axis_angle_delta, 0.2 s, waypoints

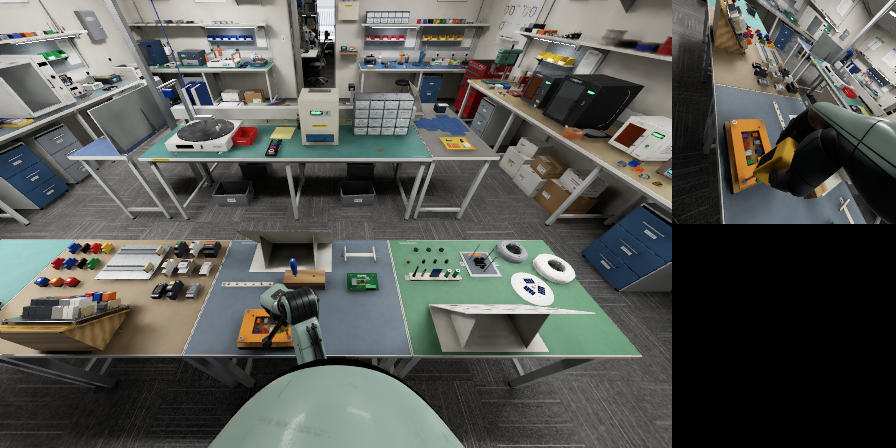R 415 185 257, 0 -1 -100, 69 72 0, 36, tips 19 26 149, 31 82 150, 9 81 150, -13 52 67. Base. Head 0 45. Camera 112 1 983, 71 0 -71, 0 -100 0

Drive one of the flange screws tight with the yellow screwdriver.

position: -0.1 0.0 -0.2; gripper: 2.1; thumb: 0.4 2.8 -0.7; index: -0.1 -1.4 -0.3; middle: -0.1 -1.3 -0.4; ring: 0.0 0.0 0.0
base: 0.0 0.0 0.0
head: 0.0 0.1
